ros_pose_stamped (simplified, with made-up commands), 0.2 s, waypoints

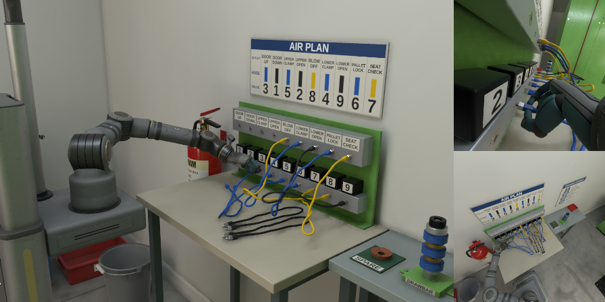R 623 -78 915, 59 -31 -74, -12 -95 30, 2, tips 11 30 91, 15 50 92, 5 38 53. Base. Camera -356 -1190 1426, 58 77 -28, 80 -60 0
pose: {position: {x: 0.6234, y: -0.0779, z: 0.9148}, orientation: {x: 0.934, y: -0.008, z: 0.319, w: 0.161}}
gripper: {position: 0.0017}
thumb: {thumb_x: 0.0109, thumb_y: 0.0295, thumb_z: 0.0910}
index: {index_x: 0.0151, index_y: 0.0498, index_z: 0.0918}
middle: {middle_x: 0.0053, middle_y: 0.0378, middle_z: 0.0528}
base: {forward: 0.0000, left: 0.0000, turn_left: 0.000}

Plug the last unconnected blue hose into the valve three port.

pose: {position: {x: 0.6321, y: -0.0743, z: 0.9192}, orientation: {x: 0.930, y: -0.030, z: 0.325, w: 0.168}}
gripper: {position: 0.0000}
thumb: {thumb_x: 0.0179, thumb_y: 0.0535, thumb_z: 0.0720}
index: {index_x: 0.0201, index_y: 0.0278, index_z: 0.0738}
middle: {middle_x: 0.0053, middle_y: 0.0377, middle_z: 0.0529}
base: {forward: 0.0001, left: 0.0001, turn_left: 0.000}
